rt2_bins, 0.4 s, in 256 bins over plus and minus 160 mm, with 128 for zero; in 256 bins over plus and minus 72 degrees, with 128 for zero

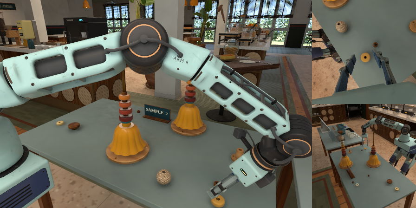R 389 -445 69, 20 46 -87, 91 -41 0, 64. Base. Camera -106 -493 524, 81 44 -38, 48 -88 0

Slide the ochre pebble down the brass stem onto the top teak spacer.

0 128 128 123 128 128 128 137 128 128 128
